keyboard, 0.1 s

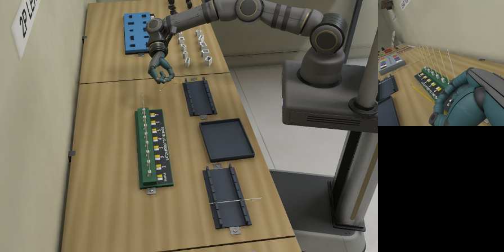R -62 743 1138, 63 48 -61, -71 2 -71, 0, tips 15 34 90, 16 43 91, 6 36 56. Base. Camera 1647, 0 63 78, 100 0 0

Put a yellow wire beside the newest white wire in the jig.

> a11 r5 s9 k4 e6 l3
